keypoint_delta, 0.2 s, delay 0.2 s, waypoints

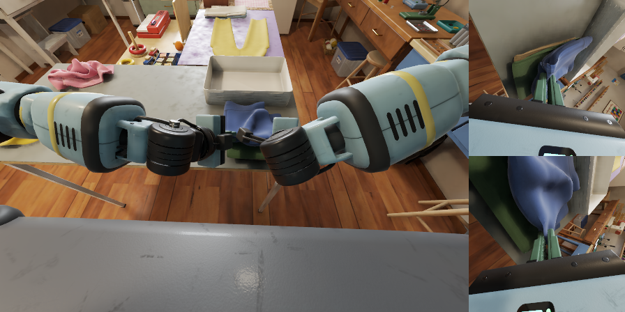R 126 350 266, 21 69 69, 2 -71 70, 6. L -8 348 268, 46 64 61, 2 -70 72, 5. Base. Camera 426, 0 86 51, 100 0 0

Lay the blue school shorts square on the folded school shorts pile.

R500517477499496506499502499 L500517477500503497500496505 B500500500
